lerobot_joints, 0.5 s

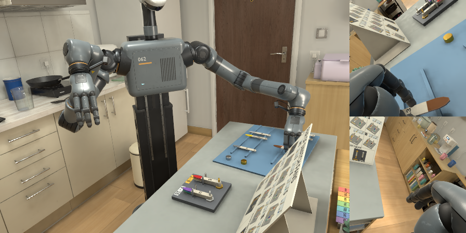R joints 19 38 9 138 41 -115 28, 480 -301 324, 0 0 -100, 100 0 0, 96, tips 17 -13 122, 29 106 123, 6 107 125, -18 107 121. L joints -6 54 8 98 81 -68 -48, 480 454 50, 0 0 -100, -72 69 0, 2, tips 16 -33 124, 25 -60 126, 6 -44 70, -13 -40 62. Torso joints 706. Base. Camera 1334 -260 596, -91 24 -34, 28 96 -7
{"right_j1.pos": 19.2, "right_j2.pos": 38.3, "right_j3.pos": 8.8, "right_j4.pos": 137.6, "right_j5.pos": 41.0, "right_j6.pos": -114.5, "right_j7.pos": 28.5, "right_grip.pos": 100, "right_thumb_x.pos": 16.9, "right_thumb_y.pos": -12.7, "right_thumb_z.pos": 121.9, "right_index_x.pos": 29.1, "right_index_y.pos": 106.0, "right_index_z.pos": 123.5, "right_middle_x.pos": 5.6, "right_middle_y.pos": 107.0, "right_middle_z.pos": 124.6, "right_ring_x.pos": -18.0, "right_ring_y.pos": 106.8, "right_ring_z.pos": 121.1, "left_j1.pos": -6.4, "left_j2.pos": 53.6, "left_j3.pos": 7.8, "left_j4.pos": 98.2, "left_j5.pos": 80.5, "left_j6.pos": -68.4, "left_j7.pos": -47.5, "left_grip.pos": 2, "left_thumb_x.pos": 15.9, "left_thumb_y.pos": -33.1, "left_thumb_z.pos": 123.8, "left_index_x.pos": 24.7, "left_index_y.pos": -60.1, "left_index_z.pos": 125.7, "left_middle_x.pos": 5.6, "left_middle_y.pos": -43.5, "left_middle_z.pos": 70.1, "left_ring_x.pos": -13.2, "left_ring_y.pos": -40.4, "left_ring_z.pos": 61.9, "t1.pos": 706.2, "forward.pos": 0.0, "left.pos": 0.0, "turn_left.pos": 0.0}

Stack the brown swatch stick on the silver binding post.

{"right_j1.pos": 19.2, "right_j2.pos": 38.3, "right_j3.pos": 8.8, "right_j4.pos": 137.5, "right_j5.pos": 41.0, "right_j6.pos": -114.5, "right_j7.pos": 28.5, "right_grip.pos": 100, "right_thumb_x.pos": 16.8, "right_thumb_y.pos": -12.7, "right_thumb_z.pos": 121.9, "right_index_x.pos": 29.1, "right_index_y.pos": 105.9, "right_index_z.pos": 123.5, "right_middle_x.pos": 5.6, "right_middle_y.pos": 107.0, "right_middle_z.pos": 124.6, "right_ring_x.pos": -18.0, "right_ring_y.pos": 106.8, "right_ring_z.pos": 121.1, "left_j1.pos": -10.0, "left_j2.pos": 51.6, "left_j3.pos": 2.5, "left_j4.pos": 118.2, "left_j5.pos": 68.2, "left_j6.pos": -65.7, "left_j7.pos": -25.1, "left_grip.pos": 0, "left_thumb_x.pos": 17.3, "left_thumb_y.pos": -39.0, "left_thumb_z.pos": 122.5, "left_index_x.pos": 23.7, "left_index_y.pos": -54.3, "left_index_z.pos": 124.0, "left_middle_x.pos": 5.6, "left_middle_y.pos": -43.5, "left_middle_z.pos": 70.8, "left_ring_x.pos": -13.1, "left_ring_y.pos": -40.4, "left_ring_z.pos": 62.6, "t1.pos": 706.2, "forward.pos": 0.0, "left.pos": 0.1, "turn_left.pos": 0.0}
